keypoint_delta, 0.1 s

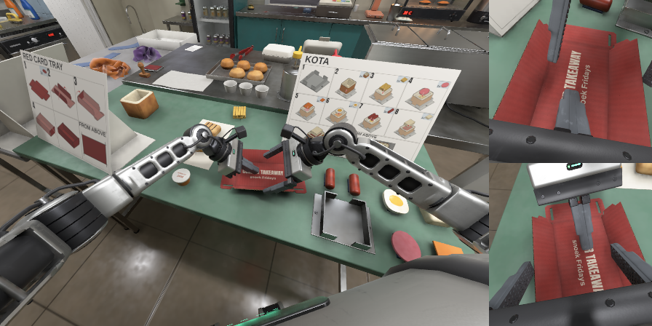R 70 411 322, -66 74 14, 6 -13 99, 110. L 31 446 358, 73 68 4, -5 11 -99, 0. Base. Head -15 49. Camera 463, 0 76 66, 100 0 0

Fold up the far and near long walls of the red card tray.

R502494528499500502501500502 L500514499495505497495506497 B500500500 E500500
